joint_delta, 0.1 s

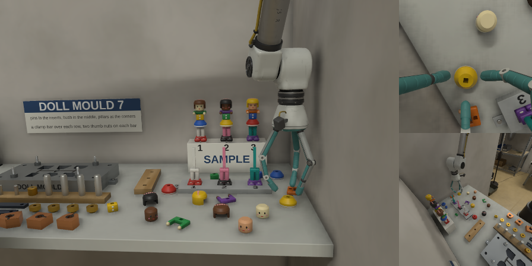R joints 38 100 -98 98 92 -31 -20, 169 -703 47, 0 1 -100, 96 28 0, 51, tips 0 -32 199, 27 16 199, -27 16 199. Torso joints 531. Base. Camera -541 -339 344, 96 -20 -20, -21 -98 -3

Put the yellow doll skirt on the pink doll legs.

R496497497502484508516499i500500500m500500500 B500500500
